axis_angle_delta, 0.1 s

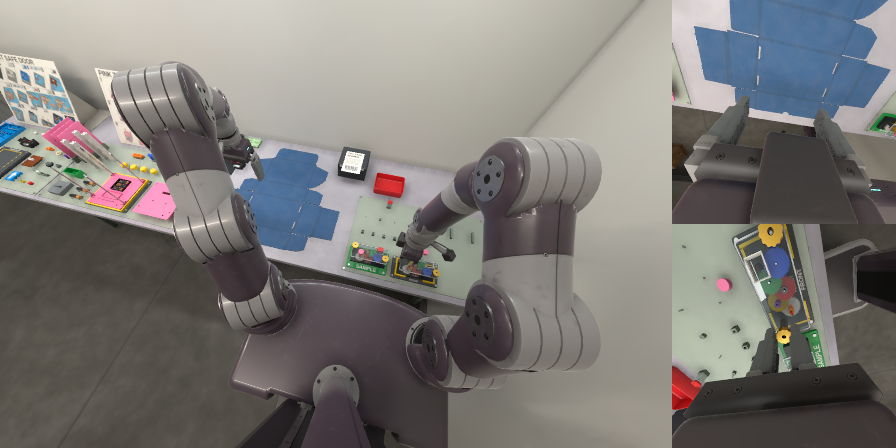R 317 -133 74, -1 0 -100, -99 16 1, 20. L 417 417 212, 0 0 -100, 0 -100 0, 94. Base. Camera 6 18 750, 48 12 -87, 24 -97 0

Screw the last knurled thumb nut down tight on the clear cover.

right position: 0.0 0.0 0.0; rotation: -0.02 0.00 -1.00 28.5; gripper: 0.0
left position: 0.0 0.0 0.0; rotation: 0.73 -0.68 0.05 0.1
base: 0.0 0.0 0.0
